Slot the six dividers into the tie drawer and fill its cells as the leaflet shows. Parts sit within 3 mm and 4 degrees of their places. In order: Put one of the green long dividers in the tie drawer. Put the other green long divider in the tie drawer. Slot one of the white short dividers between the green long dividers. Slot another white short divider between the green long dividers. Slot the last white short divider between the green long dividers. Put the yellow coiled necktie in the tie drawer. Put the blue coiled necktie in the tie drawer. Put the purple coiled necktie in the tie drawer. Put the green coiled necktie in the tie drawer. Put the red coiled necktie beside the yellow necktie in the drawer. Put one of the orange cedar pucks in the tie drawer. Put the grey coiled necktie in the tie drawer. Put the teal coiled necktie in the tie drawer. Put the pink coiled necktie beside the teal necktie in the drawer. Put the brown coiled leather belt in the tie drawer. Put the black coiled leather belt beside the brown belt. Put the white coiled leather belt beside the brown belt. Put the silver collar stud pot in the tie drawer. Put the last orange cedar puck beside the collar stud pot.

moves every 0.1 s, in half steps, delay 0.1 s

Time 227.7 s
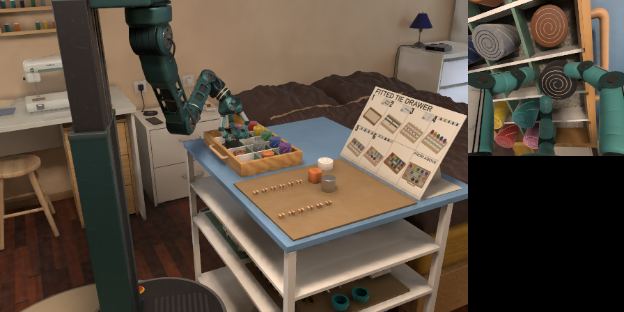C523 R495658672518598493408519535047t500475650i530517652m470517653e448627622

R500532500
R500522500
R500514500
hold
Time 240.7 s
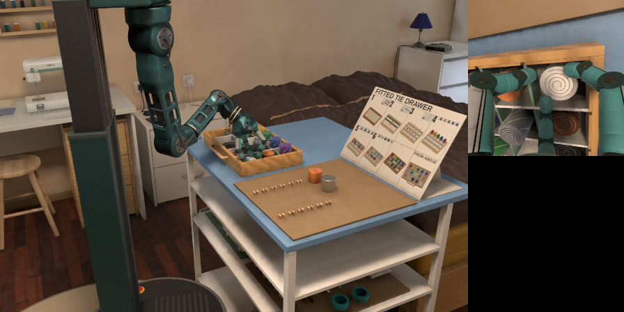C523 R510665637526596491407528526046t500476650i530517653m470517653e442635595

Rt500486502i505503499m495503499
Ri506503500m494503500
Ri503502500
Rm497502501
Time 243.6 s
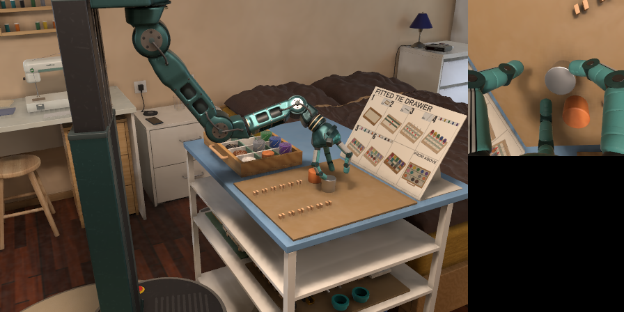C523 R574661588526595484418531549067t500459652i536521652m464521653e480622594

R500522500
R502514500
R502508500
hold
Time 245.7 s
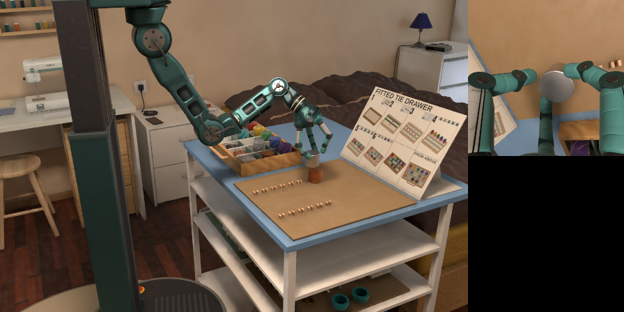C523 R558645599527595484418531547043t500478648i529517651m472516651e472626598

R396502582501496502500
R395504584501496502500
R397506586500494502500
R400504589500494502500
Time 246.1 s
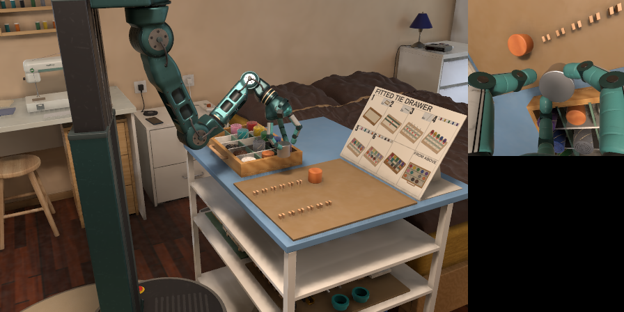C523 R536644617528595486416531545043t500478648i529517651m472516651e458631602

R406504592500496502500
R411504598501496502500
R419504604501494502500
R426504612502494500500
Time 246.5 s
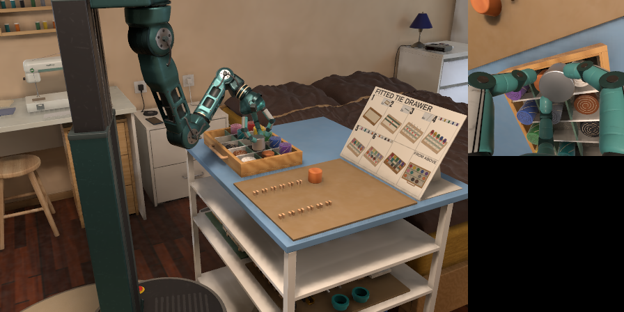C523 R515644636528595487414531541043t500478648i529517651m472516651e450632607

R436504618504494499500
R444504622506496499500
R446506621508496502500
R449508619506494501500
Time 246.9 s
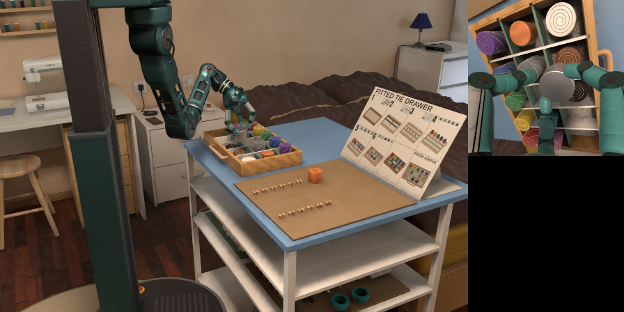C523 R501645661530595490413531539043t500478648i529517651m472516651e448628619

R450516611
R454522598502496500500
R465528561498496501500
R477530525491498504500
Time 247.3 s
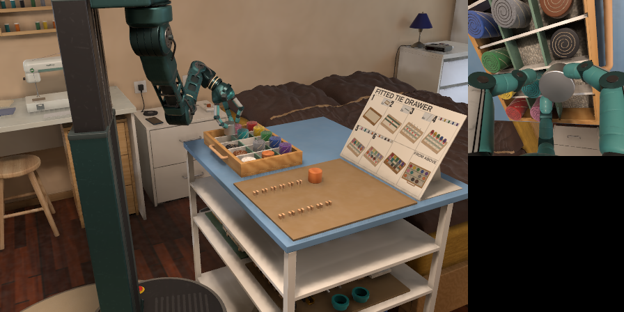C523 R490648685530595493412531536043t500478648i529517651m472516651e445620634

R491520504
R498508500
hold
hold
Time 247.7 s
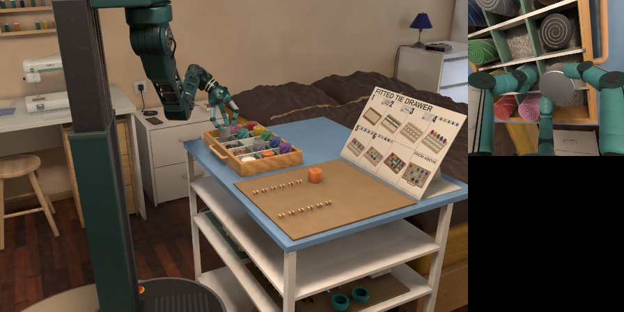C523 R487651688529595489411531535043t500478648i529517651m472516651e444618637

hold
hold
hold
hold
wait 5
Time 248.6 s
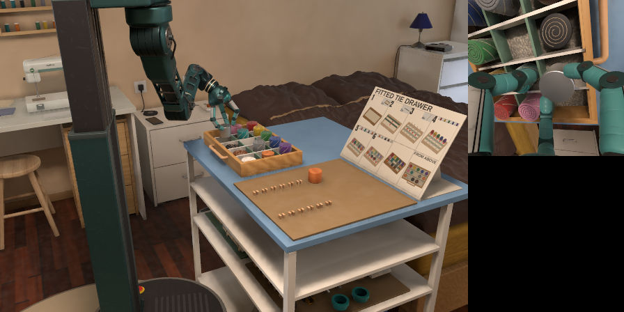C523 R487651688528595489411531534043t500478648i529517651m472516651e444618637

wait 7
R500504500
R500514500498500500500
R500528502496500499500
R500540502
R500546502498500500500
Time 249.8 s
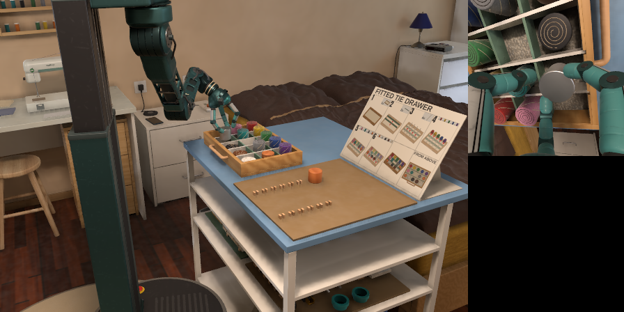C523 R487655688529595487411532534043t500478648i529517651m472516651e444618637

R500544500
R500534500
R500522500
R500514500
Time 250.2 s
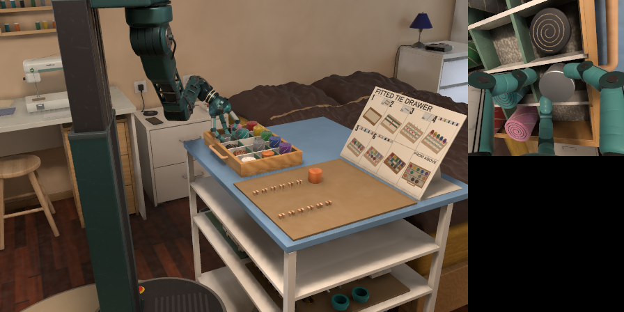C523 R487663688529595486411532534043t500478648i529517651m472516651e444619637

hold
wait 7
Rt500499500
Rt500496501i489494496m511494496
Rt500488504i498499500m501499500
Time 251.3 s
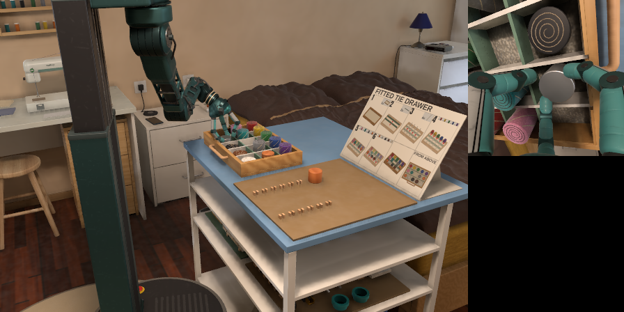C523 R487664688529595487411532534043t500478648i529517651m472516651e444619637

Rt500483504i505503501m494504501
Rt500486503i507504501m493504501
Ri507504501m493504501
Ri503502500m496502500
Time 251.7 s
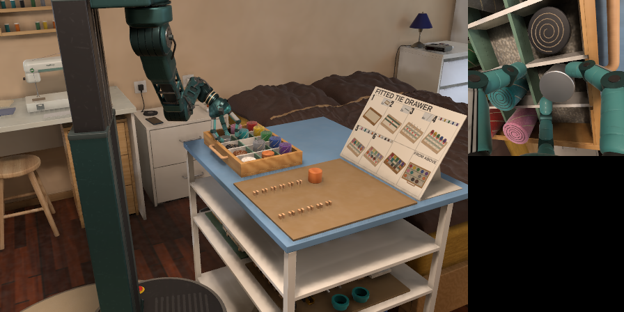C523 R487664688529595487411532534060t500461652i533519652m467519652e444619637

hold
R500500500
R502478499m497502501
R508454492
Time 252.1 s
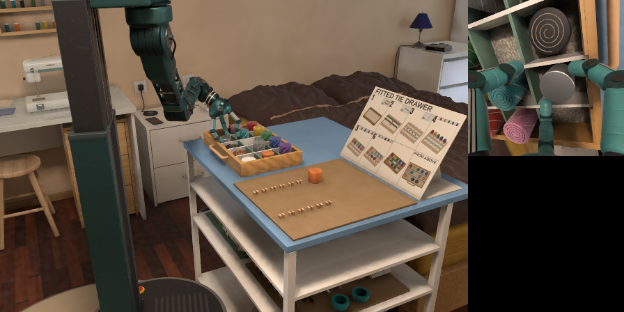C523 R487663688529595487411532534066t500459652i536521652m465520652e444619636

R535452465501500502500m499500500
R563466435501502502500m501499500
R582482415501502502500
R589492406501502504500
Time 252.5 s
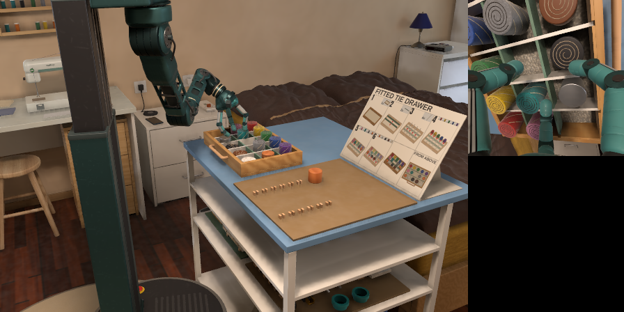C523 R496654678528595488411530535067t500459652i536521652m463521653e447622632

R591500405503504505500
R591502405
R591502405501502502500
R591502405501502502500
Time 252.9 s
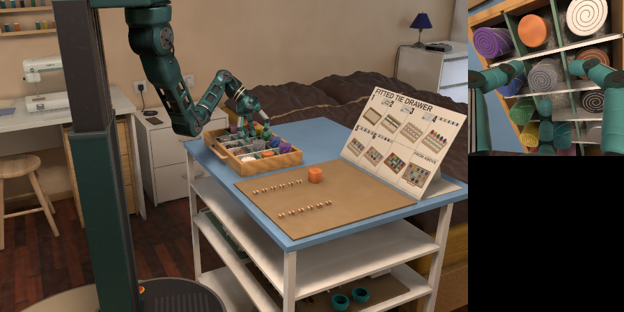C523 R516653658524596489411526537066t500459652i536521652m464521653e454627619

R591502405501504502500
R589502404501504502500
R589502406503504503500
R590502407503502503500
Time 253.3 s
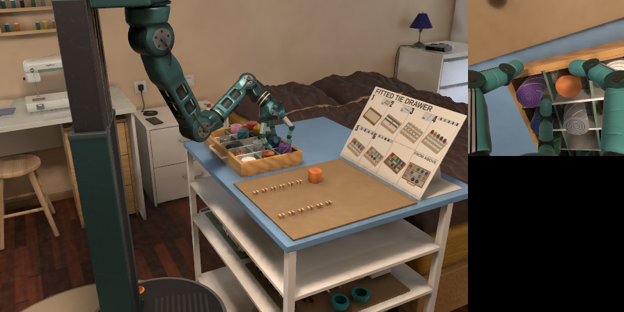C523 R536654637520597490411523539066t500459652i536521652m464521653e461628611

R591502405501502502500
R590504407501504502500
R585510412501504502500
R577518420501502502500
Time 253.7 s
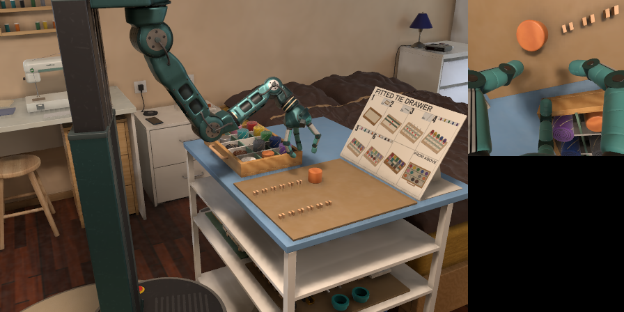C523 R555654617517598492411519542066t500459652i536521652m464521653e472625604

R555528441
R536534463502500500500
R518526484
hold
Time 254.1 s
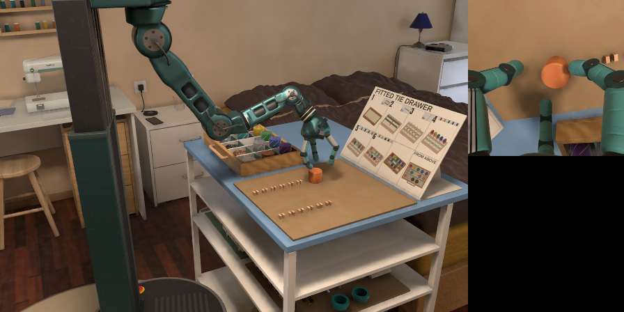C523 R566660605515599493411516543066t500459652i536521652m464521653e479622600

hold
hold
hold
R500510502500502500500t500502500i499499500m502499500
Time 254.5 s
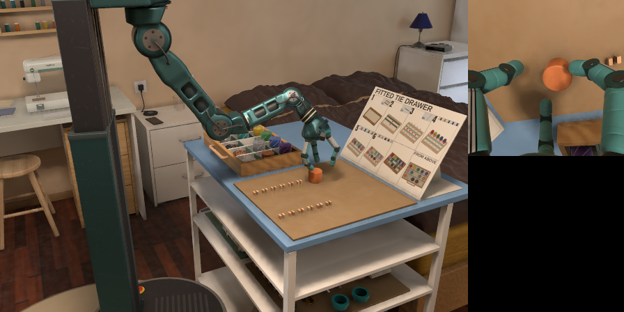C523 R566660605515599493411517543066t500459652i536521652m464521653e480622599

R499518504499502498500t500503500i497498500m504498499
R499522504t500508498i491495498m510494497
R500522502t500499500i499500500m501500500
R500518500t500498501
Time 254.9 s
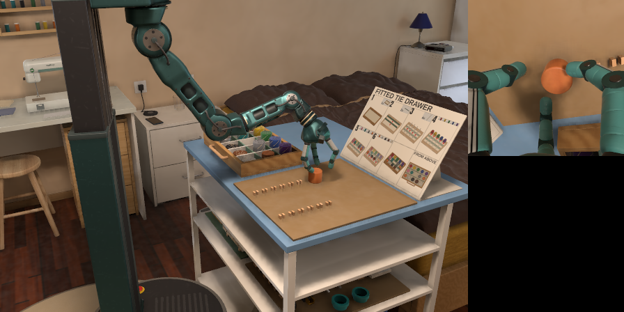C523 R566663606516598492412518543054t500464652i531518651m470517651e479622599

R500512500m495503501
Rt500499500
hold
hold
hold
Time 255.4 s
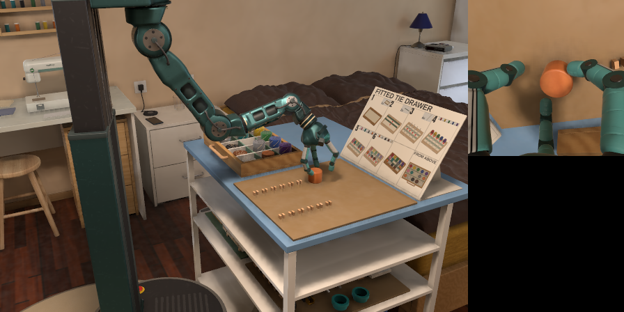C523 R566665606516598492412518543063t500461652i534520652m466520652e478623599

R502504499501502502500t500503500i498499500m502499500
R502506499t500508500i493496500m507496500
R502504499t500512500i490494500m510494500
Rt500512500i490494500m510494500
Rt500500499i499500500m501500500
